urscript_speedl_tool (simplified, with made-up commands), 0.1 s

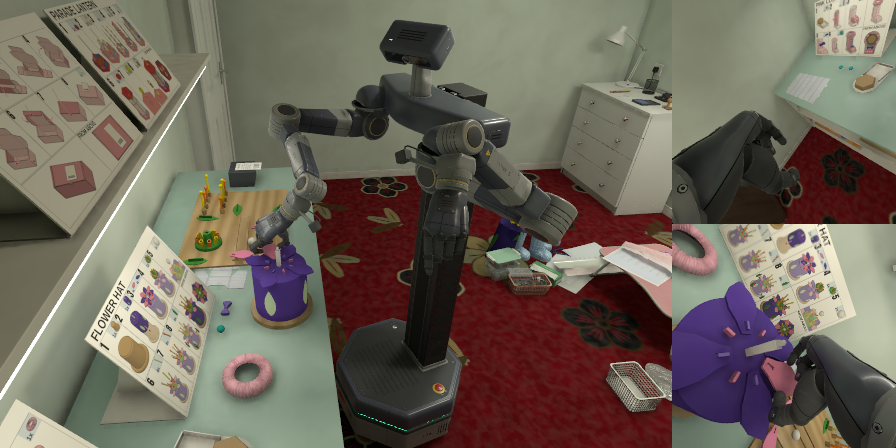R -191 746 1058, -14 95 28, -88 0 -47, 27, tips 16 19 107, 16 75 107, 6 45 65, -10 42 57, -22 41 52. L 186 511 697, 0 100 0, 31 0 95, 26, tips 15 -18 125, 15 -75 126, 6 -44 74, -10 -40 66, -22 -39 60. Base. Camera 1730, 0 53 85, 100 0 0

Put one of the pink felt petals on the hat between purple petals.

right: speedl(in_tool([0.002, -0.001, 0.007, 0.00, 0.00, 0.00]), a=5)
right: rq_move(225)
right: set_thumb([0.000, 0.000, 0.000])
right: set_index([0.000, 0.000, 0.000])
right: set_middle([0.000, 0.000, 0.000])
right: set_ring([0.000, 0.000, 0.000])
right: set_little([0.000, 0.000, 0.000])
left: speedl(in_tool([0.000, 0.000, 0.000, 0.00, 0.00, 0.00]), a=5)
left: rq_move(185)
left: set_thumb([0.000, 0.000, 0.000])
left: set_index([0.000, 0.000, 0.000])
left: set_middle([0.000, 0.000, 0.000])
left: set_ring([0.000, 0.000, 0.000])
left: set_little([0.000, 0.000, 0.000])
set_base([0.000, 0.000, 0.00])
